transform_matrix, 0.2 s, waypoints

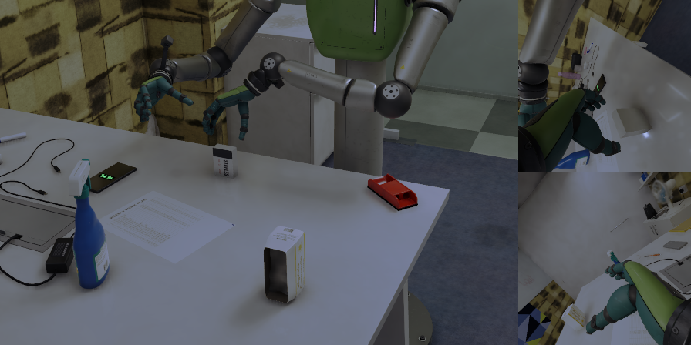R 549 -344 277, 53 83 -19, 85 -51 15, 96, tips 15 -12 123, 21 106 124, 4 106 125, -13 107 122, -28 104 102. L 351 -284 123, 52 -5 -85, 8 100 -1, 81, tips 15 1 124, 21 -95 125, 4 -94 125, -12 -95 122, -28 -96 107. Camera 2075 488 984, -82 -33 -46, -35 94 -4
right matrix: -0.028 0.848 0.529 0.549 0.239 -0.509 0.827 -0.344 0.971 0.149 -0.189 0.277; gripper: 0.096; thumb: 0.015 -0.012 0.123; index: 0.021 0.106 0.124; middle: 0.004 0.106 0.125; ring: -0.013 0.107 0.122; little: -0.028 0.104 0.102
left matrix: -0.850 0.080 0.520 0.351 0.061 0.997 -0.053 -0.284 -0.522 -0.013 -0.853 0.123; gripper: 0.081; thumb: 0.015 0.001 0.124; index: 0.021 -0.095 0.125; middle: 0.004 -0.094 0.125; ring: -0.012 -0.095 0.122; little: -0.028 -0.096 0.107

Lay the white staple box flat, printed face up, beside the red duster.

left matrix: -0.844 0.094 0.528 0.351 0.074 0.995 -0.059 -0.287 -0.531 -0.011 -0.847 0.121
